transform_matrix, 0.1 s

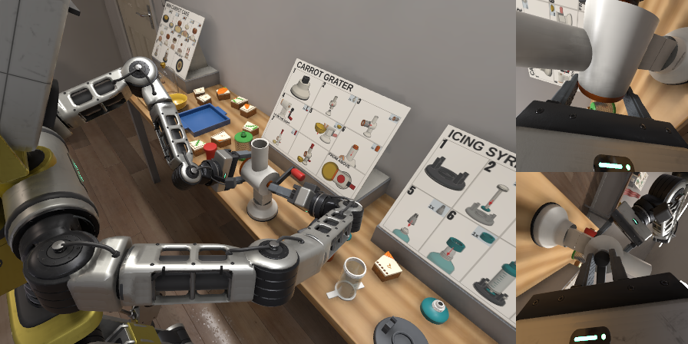R 517 -146 985, -24 95 -19, -62 0 78, 26. L 516 -22 985, 94 1 -34, -34 0 -94, 75. Base. Camera 132 -565 1558, 45 59 -67, 79 -61 0
right matrix: -0.746 -0.621 -0.239 0.517 -0.306 0.002 0.952 -0.146 -0.591 0.784 -0.192 0.985; gripper: 0.026
left matrix: 0.011 -0.344 0.939 0.516 -1.000 0.000 0.012 -0.022 -0.004 -0.939 -0.344 0.985; gripper: 0.075
base: 0.000 0.000 0.000

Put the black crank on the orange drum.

right matrix: -0.753 -0.613 -0.240 0.518 -0.303 0.000 0.953 -0.150 -0.584 0.790 -0.186 0.984; gripper: 0.000
left matrix: 0.001 -0.343 0.939 0.516 -1.000 0.000 0.001 -0.023 0.000 -0.939 -0.343 0.985; gripper: 0.066
